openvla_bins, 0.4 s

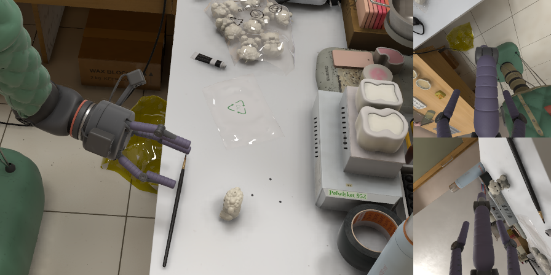R -42 33 916, 93 37 -3, -20 58 79, 68. L -202 -339 1060, -7 62 78, -3 78 -63, 102. Camera 838, 7 -62 -78

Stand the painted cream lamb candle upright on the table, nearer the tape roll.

done
